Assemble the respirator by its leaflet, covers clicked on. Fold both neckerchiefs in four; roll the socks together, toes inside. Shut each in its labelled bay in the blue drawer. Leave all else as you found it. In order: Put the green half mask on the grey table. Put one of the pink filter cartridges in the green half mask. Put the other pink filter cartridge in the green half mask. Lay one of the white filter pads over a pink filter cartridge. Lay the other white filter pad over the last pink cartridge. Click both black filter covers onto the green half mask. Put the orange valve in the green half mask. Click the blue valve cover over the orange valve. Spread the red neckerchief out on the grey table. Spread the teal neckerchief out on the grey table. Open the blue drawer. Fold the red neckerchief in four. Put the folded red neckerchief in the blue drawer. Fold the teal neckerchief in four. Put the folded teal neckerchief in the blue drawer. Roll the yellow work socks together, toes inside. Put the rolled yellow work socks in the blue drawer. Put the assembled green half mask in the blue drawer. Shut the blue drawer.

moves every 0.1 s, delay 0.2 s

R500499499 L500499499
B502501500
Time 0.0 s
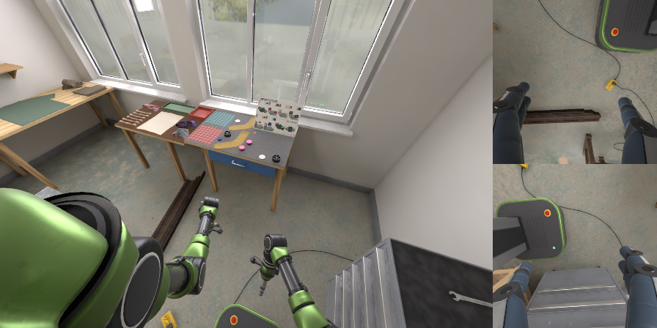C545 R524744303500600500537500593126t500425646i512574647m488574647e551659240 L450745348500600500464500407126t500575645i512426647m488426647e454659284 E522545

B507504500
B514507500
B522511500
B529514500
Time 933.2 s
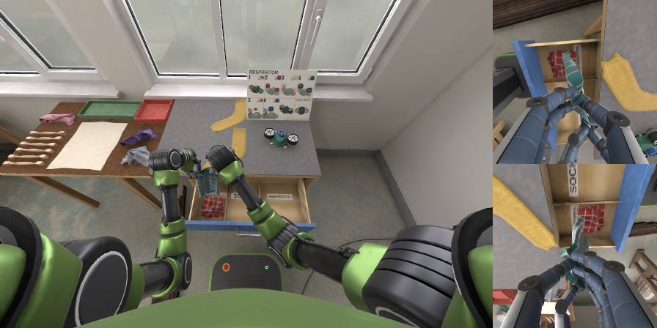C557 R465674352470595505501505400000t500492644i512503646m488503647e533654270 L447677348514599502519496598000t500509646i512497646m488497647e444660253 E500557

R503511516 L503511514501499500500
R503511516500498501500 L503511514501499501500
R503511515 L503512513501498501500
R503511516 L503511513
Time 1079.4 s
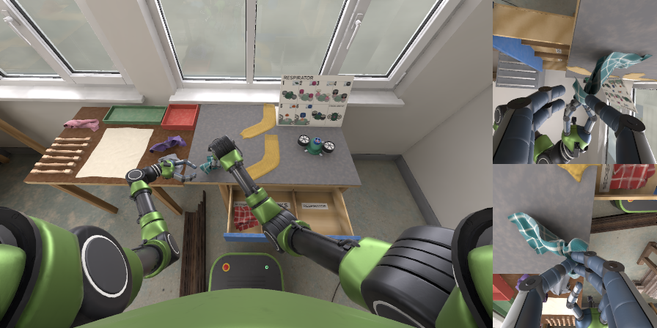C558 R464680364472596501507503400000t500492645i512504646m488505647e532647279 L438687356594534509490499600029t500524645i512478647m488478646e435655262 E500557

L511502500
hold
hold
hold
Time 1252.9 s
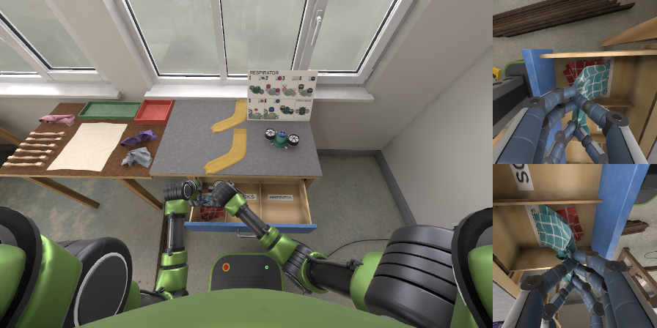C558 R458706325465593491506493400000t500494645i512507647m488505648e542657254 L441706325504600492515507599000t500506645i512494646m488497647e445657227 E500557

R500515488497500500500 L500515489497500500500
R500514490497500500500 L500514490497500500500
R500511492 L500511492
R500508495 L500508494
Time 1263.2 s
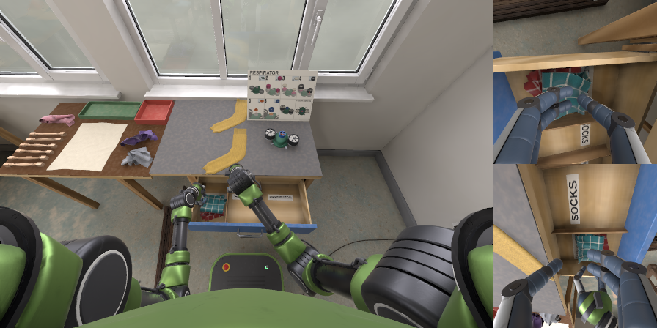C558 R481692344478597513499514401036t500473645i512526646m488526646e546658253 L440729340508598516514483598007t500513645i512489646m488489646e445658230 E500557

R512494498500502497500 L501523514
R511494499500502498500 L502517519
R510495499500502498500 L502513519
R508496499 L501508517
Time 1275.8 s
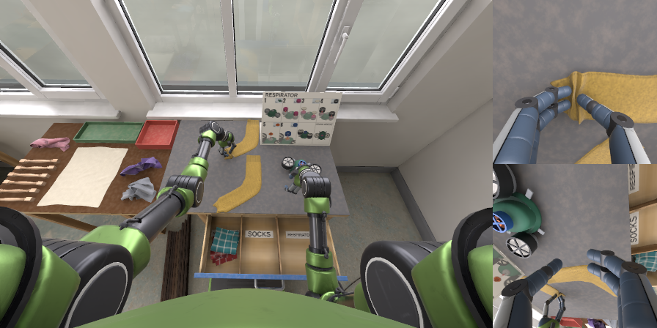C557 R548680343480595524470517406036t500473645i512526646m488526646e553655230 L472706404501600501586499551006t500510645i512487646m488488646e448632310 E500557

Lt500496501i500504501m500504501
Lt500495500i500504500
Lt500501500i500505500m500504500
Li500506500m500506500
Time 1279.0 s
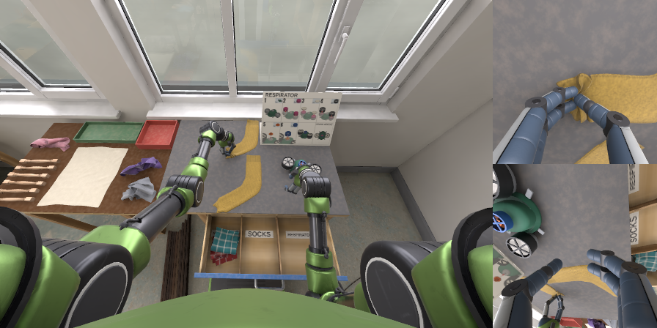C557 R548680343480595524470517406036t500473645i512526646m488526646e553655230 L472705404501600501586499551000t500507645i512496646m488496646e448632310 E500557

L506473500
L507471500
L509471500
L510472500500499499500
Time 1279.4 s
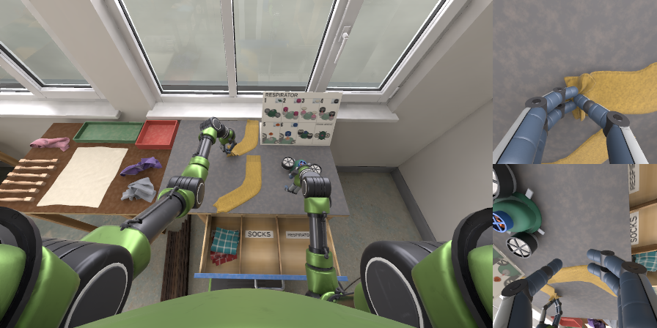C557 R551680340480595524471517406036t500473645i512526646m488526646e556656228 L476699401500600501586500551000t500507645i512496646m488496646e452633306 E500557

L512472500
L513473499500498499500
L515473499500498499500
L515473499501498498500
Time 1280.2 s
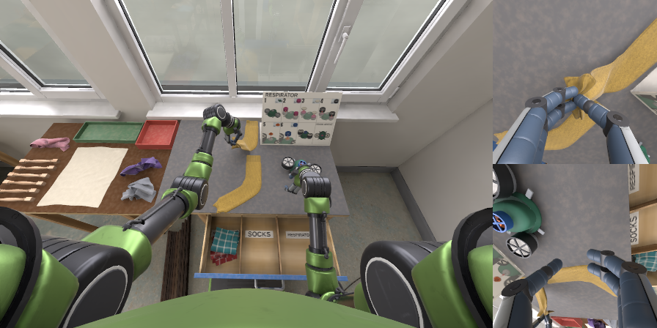C557 R551680340480595524471517406036t500473645i512526646m488526646e556656228 L484680402502600502584497553000t500507645i512496646m488496646e455633306 E500557

L514474495501498498500
L514474494501498498500
L514474492501498498500
L513474490501498498500
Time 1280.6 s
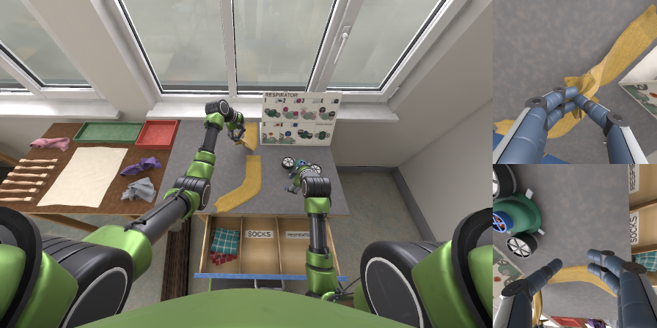C557 R551680340480595524471517406036t500473645i512526646m488526646e556656228 L490671401505600503583494556000t500507645i512496646m488496646e457633305 E500557

L513474489501498498500
L513475489502497497500
L513475489
L512475489502498497500
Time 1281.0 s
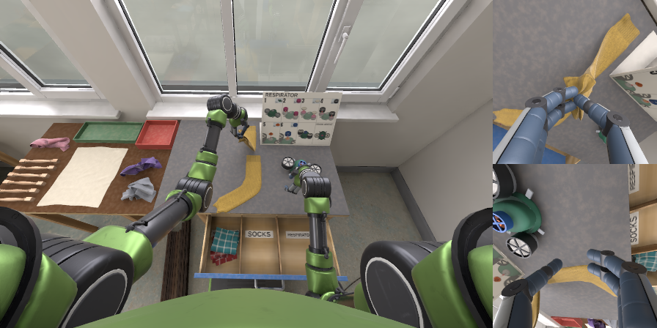C557 R551680340480595524471517406036t500473645i512526646m488526646e556656228 L494663398507600505582492557000t500507645i512496646m488496646e459634304 E500557

L511476490501498498500
L510479491501498498500
L509483492
L507487494501499499500
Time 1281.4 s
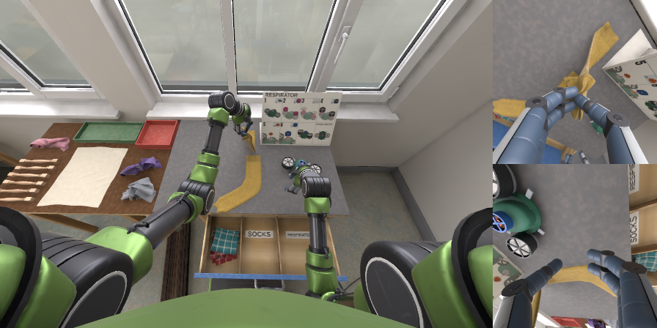C557 R551680340480595524471517406036t500473645i512526646m488526646e556656228 L498655395510599507580488559000t500507645i512496646m488496646e460635303 E500557

L504492496
hold
hold
L499499499
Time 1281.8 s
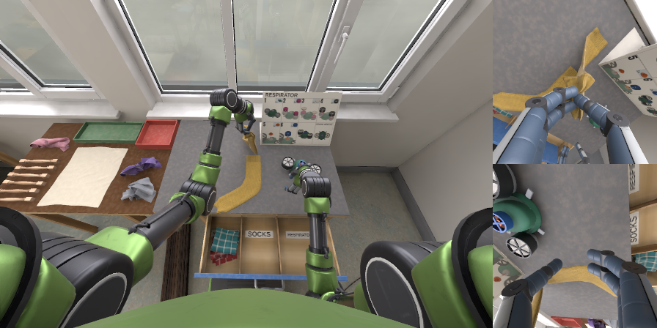C557 R551680340480595524471517406036t500473645i512526646m488526646e556656228 L501651393511599508579487560000t500507645i512496646m488496646e461635302 E500557

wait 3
L500495497501499499500
L501491495501498498500
L501485493502497498500
L502481491502497497500
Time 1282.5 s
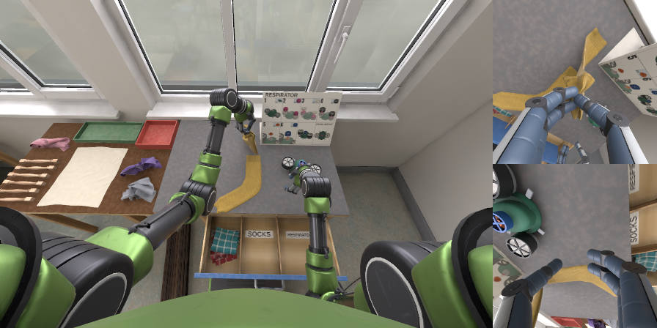C557 R551680340480595524471517406036t500473645i512526646m488526646e556656228 L501650393511599509578486561000t500507645i512496646m488496646e461635302 E500557

L502479489502496497500
L502479487502496497500
L502480485502496498500
L503482482502496498500
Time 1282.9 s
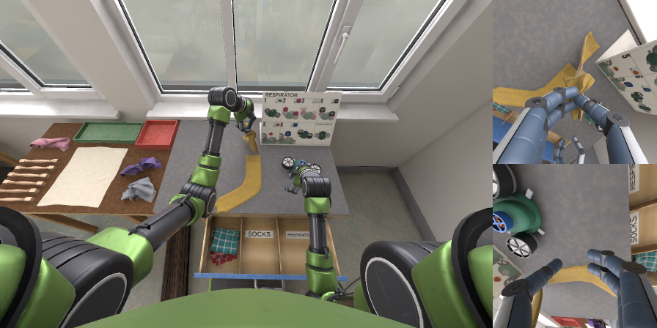C557 R551680340480595524471517406036t500473645i512526646m488526646e556656228 L502644390514598511575482563000t500506645i512496646m488496646e461636300 E500557

L503485479
L502488477501497499500
L501492476
L500496475500498500500
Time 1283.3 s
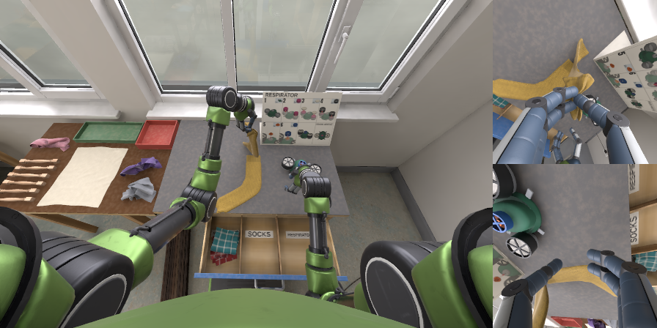C557 R551680340480595524471517406036t500473645i512526646m488526646e556656228 L503639384516598514572479566000t500506645i512496646m488496646e462639297 E500557

L500498474
L500500474500499500500
L500501476
L499502479
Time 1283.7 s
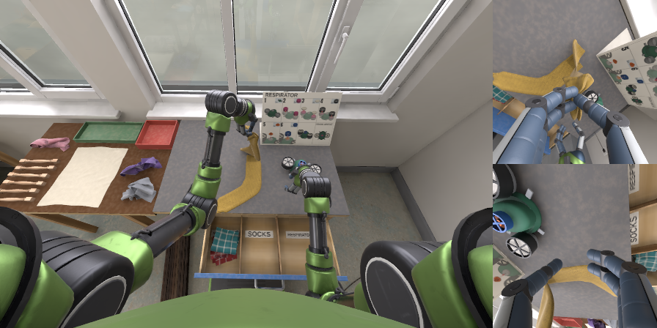C557 R551680340480595524471517406036t500473645i512526646m488526646e556656228 L503637376515598515571479567000t500506645i512496646m488496646e461642292 E500557

L499501483
L499501487
L499501492499500500500
L499500495
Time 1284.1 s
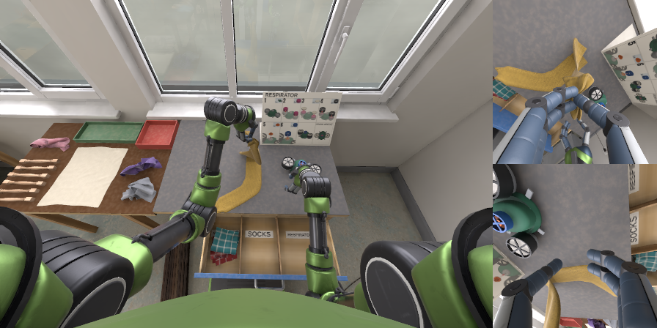C557 R548680343480595524470517406036t500473645i512526646m488526646e553655230 L501637372516598515571478567000t500506645i512496646m488496646e458644291 E500557

hold
hold
hold
hold
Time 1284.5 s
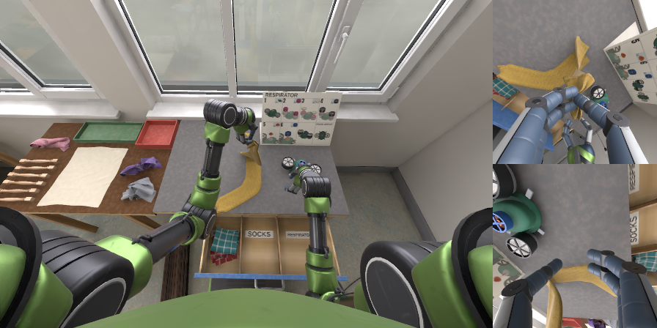C557 R548680343480595524470517406036t500473645i512526646m488526646e553655230 L500638371515598514571479567000t500506645i512496646m488496646e458644290 E500557

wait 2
L501497502501500500500
L502494506
L504490510501501499500
L505488513501502499500
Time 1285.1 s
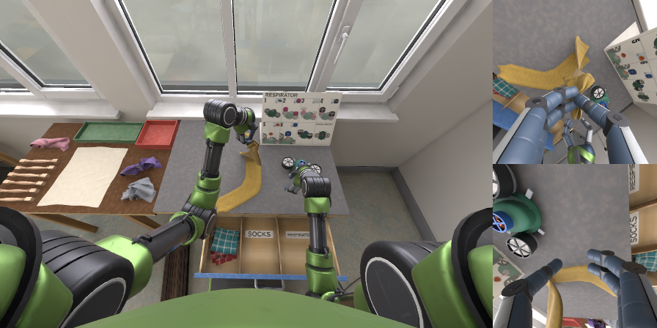C557 R548680343480595524470517406036t500473645i512526646m488526646e553655230 L501637371515598515571479567000t500506645i512496646m488496646e458644291 E500557

L506486514501502499500
L507486515502502499500
L508485515502502498500
R499499499 L509486516
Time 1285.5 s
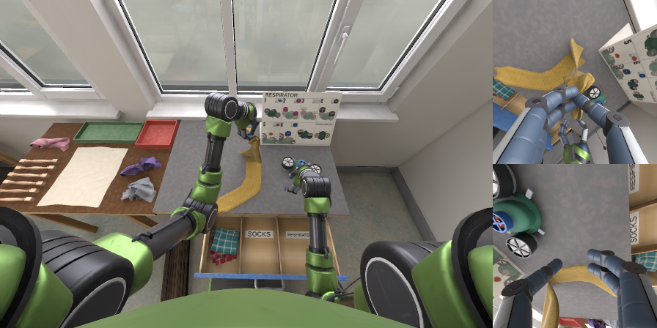C557 R548680343480595524470517406036t500473645i512526646m488526646e553655230 L503633376517597515572478566000t500506645i512496646m488496646e460640296 E500557

L510487516501502498500
L512488516502502498500
L513490515
L514490515502502499500
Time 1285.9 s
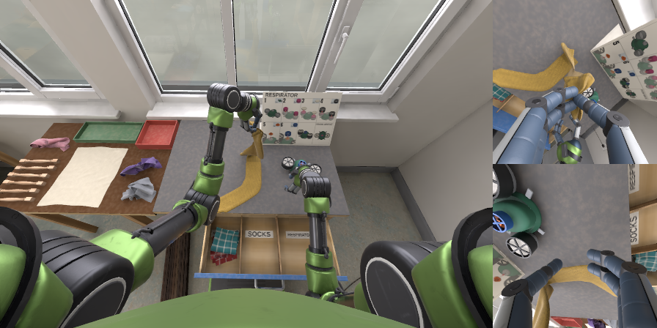C557 R548680343480595524470517406036t500473645i512526646m488526646e553655230 L506629382519597516573475564000t500506645i512496646m488496646e462636301 E500557

L515492514501502499500
L517492513501503499500
L517494510501503499500
L516496507501503499500
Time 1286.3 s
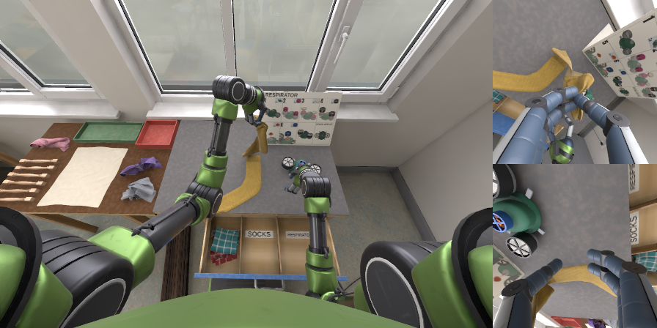C557 R551680340480595524471517406036t500473645i512526646m488526646e556656228 L513627385520596517574474562000t500506645i512496646m488496646e467633303 E500557

L513497504
L510498502501502499500
L506499500
hold
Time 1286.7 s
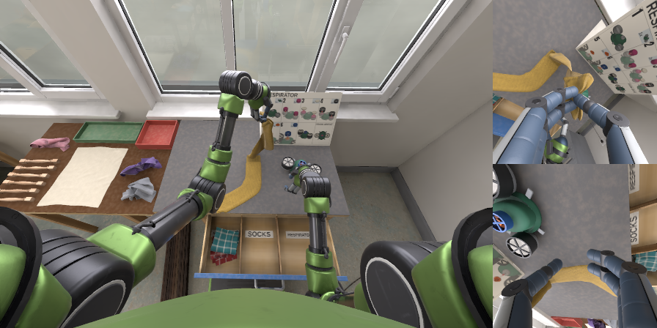C557 R551680340480595524471517406036t500473645i512526646m488526646e556656228 L519626388521596517575473560000t500506645i512496646m488496646e469631305 E500557

hold
hold
hold
hold
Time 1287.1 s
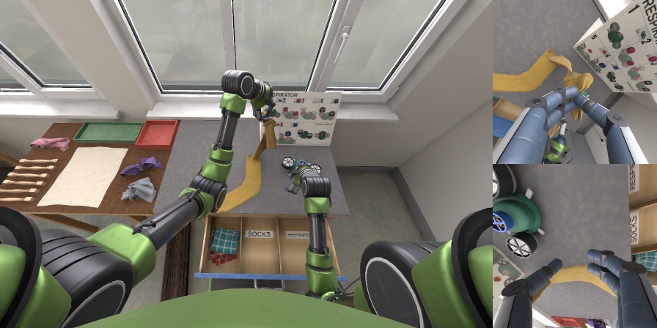C557 R551680340480595524471517406036t500473645i512526646m488526646e556656228 L520626388522596517576472559000t500506645i512496646m488496646e469631305 E500557

hold
hold
hold
hold
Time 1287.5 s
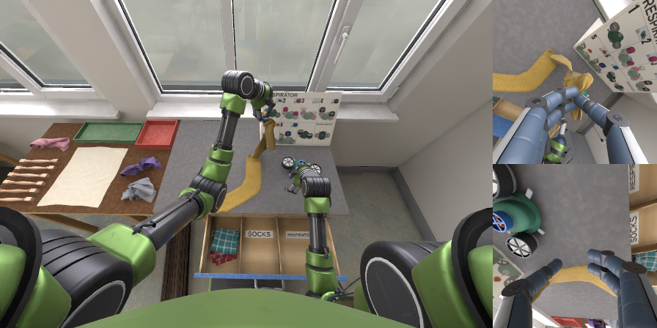C557 R551680340480595524471517406036t500473645i512526646m488526646e556656228 L520626388522596518576472559000t500506645i512496646m488496646e469631304 E500557

hold
hold
hold
hold
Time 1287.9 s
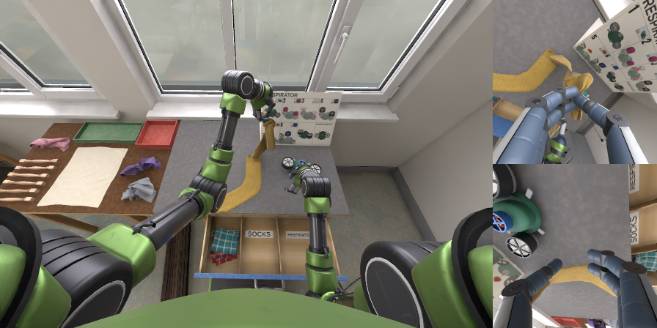C557 R551680340480595524471517406036t500473645i512526646m488526646e556656228 L520626388522596517576472559000t500506645i512496646m488496646e469631304 E500557

hold
hold
hold
hold
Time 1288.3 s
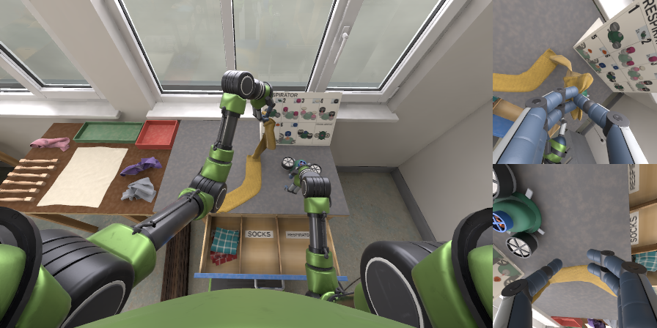C557 R551680340480595524471517406036t500473645i512526646m488526646e556656228 L520626388522596517576472559000t500506645i512496646m488496646e469631304 E500557

hold
hold
hold
hold
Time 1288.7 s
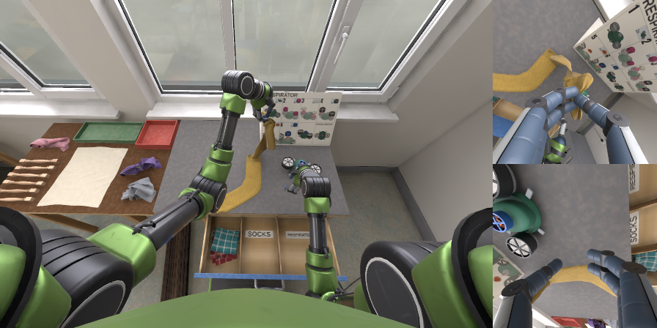C557 R551680340480595524471517406036t500473645i512526646m488526646e556656228 L520626388522596517576472559000t500506645i512496646m488496646e469631305 E500557

hold
L499501495499501501500
L499503491499503501500
L500506486499504501500
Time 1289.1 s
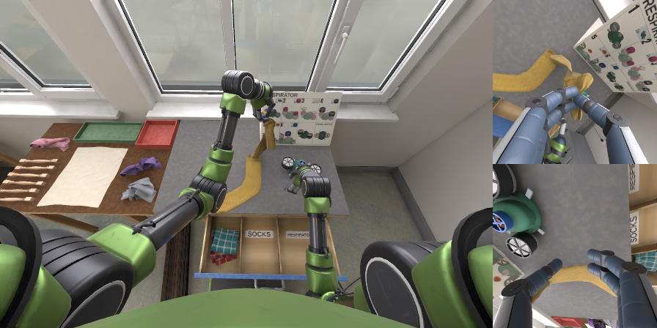C557 R551680340480595524471517406036t500473645i512526646m488526646e556656228 L520626388522596517576472559000t500506645i512496646m488496646e469631304 E500557

L499507483499505502500
L498509481499506502500
L497509480498506502500
L496511479498506502500
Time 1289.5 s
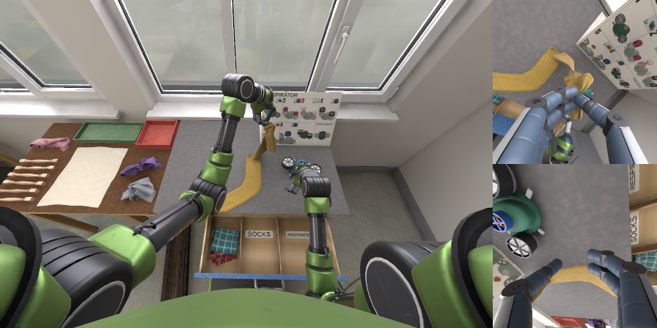C557 R551680340480595524471517406036t500473645i512526646m488526646e556656228 L520628383521597515580474555000t500506645i512496646m488496646e469633302 E500557

L496511479498505502500
L495512479499505502500
L494512480499504501500
L493512480499504501500
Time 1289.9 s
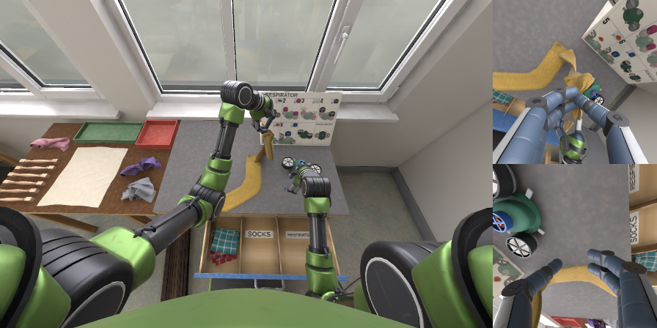C557 R551680340480595524471517406036t500473645i512526646m488526646e556656228 L519632376519597512584477550000t500506645i512496646m488496646e468636298 E500557

L492512481499503501500
L491512481499502502500
L491512482499502502500
L490512482
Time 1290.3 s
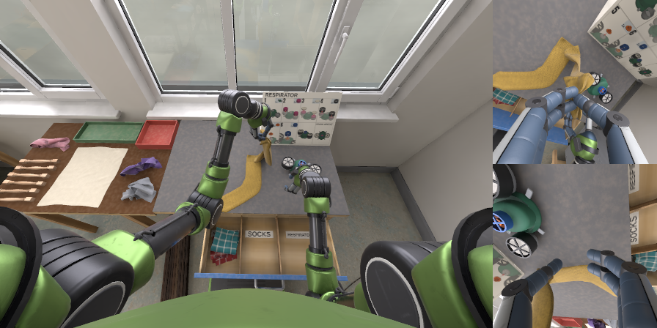C557 R548680343480595524470517406036t500473645i512526646m488526646e553655230 L514636372519598510586479546000t500506645i512496646m488496646e463640296 E500557

L490513482499501501500
L489513482499501501500
L489513483499500502500
L490512484
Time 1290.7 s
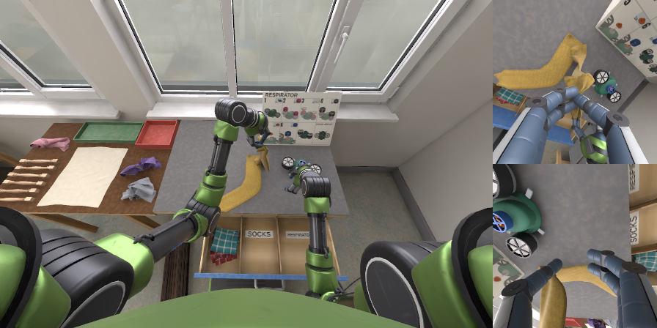C557 R548680343480595524470517406036t500473645i512526646m488526646e553655230 L511641366517598509587481545000t500506645i512496646m488496646e460643291 E500557

L491510486499500501500
L492508488
L494506491499500501500
L496504494
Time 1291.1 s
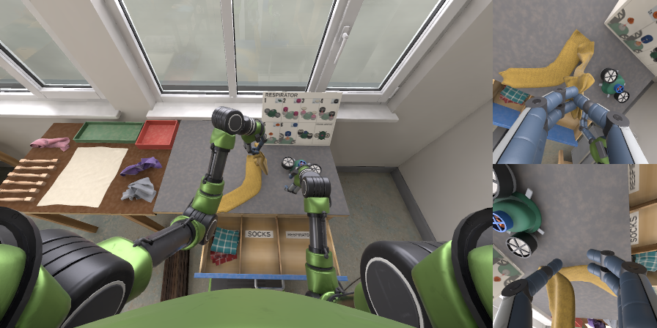C557 R548680343480595524470517406036t500473645i512526646m488526646e553655230 L508644361516598508587482546000t500506645i512496646m488496646e458646286 E500557

hold
hold
hold
L496501497
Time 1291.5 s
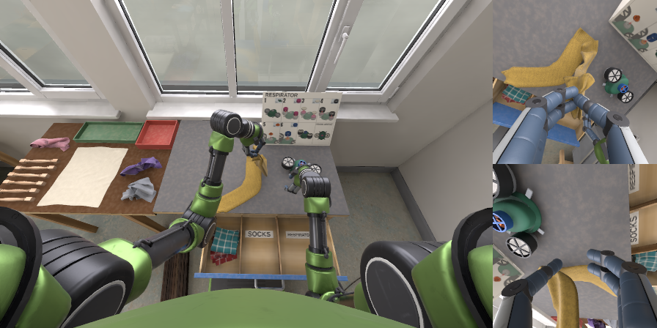C557 R548680343480595524470517406036t500473645i512526646m488526646e553655230 L507646360515599507587483546000t500506645i512496646m488496646e458647285 E500557

L493503494
L489506491500499501500
L486508488
L484509487500499501500
L482511486500499501500
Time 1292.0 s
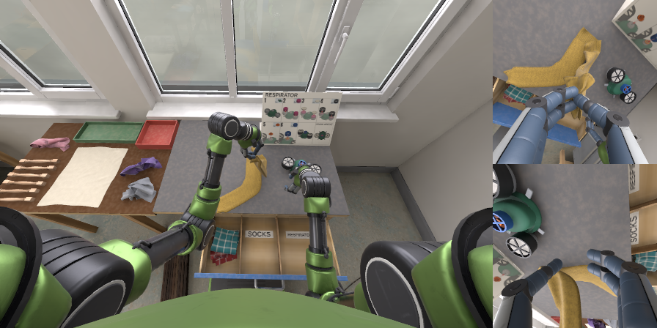C557 R548680343480595524470517406036t500473645i512526646m488526646e553655230 L503648357514599508587484546000t500506645i512496646m488496646e456648282 E500557

L482511487500499501500
L482512486499499501500
L484513486499499501500
L484514486499499502500
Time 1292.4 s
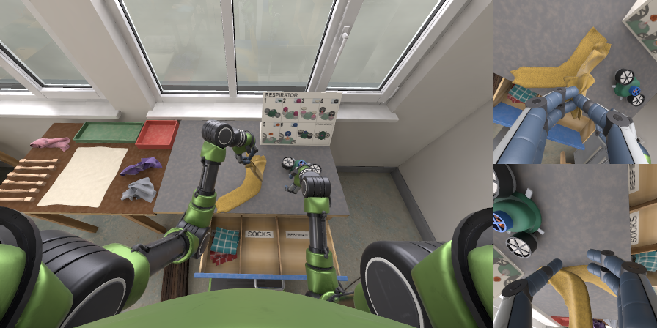C557 R548680343480595524470517406036t500473645i512526646m488526646e553655230 L497652353513599507587485548000t500506645i512496646m488496646e453651276 E500557

L485515487
L485515487499499502500
L486516487
L486516487499499501500
